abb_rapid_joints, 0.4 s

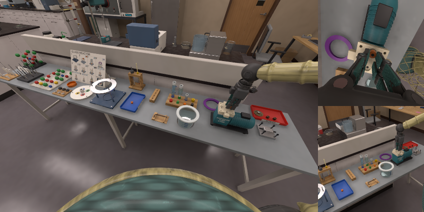R joints 146 59 19 113 -72 -64 -37, 640 -455 173, 0 0 -100, -94 34 0, 18. Torso joints 623. Base. Head 0 46. Camera 131 -1 693, 70 0 -72, 0 -100 0
MoveAbsJ [146.4,59.3,19.2,112.9,-72.1,-64.4,-37.4], vmax, fine, tool0;
g_MoveTo 17.8;
Set_torso [623.1];
Set_base [0.0,0.0,0.0];
Set_head [0.1,45.9];

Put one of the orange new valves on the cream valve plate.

MoveAbsJ [145.4,59.1,18.9,112.9,-72.6,-63.2,-37.2], vmax, fine, tool0;
g_MoveTo 12.0;
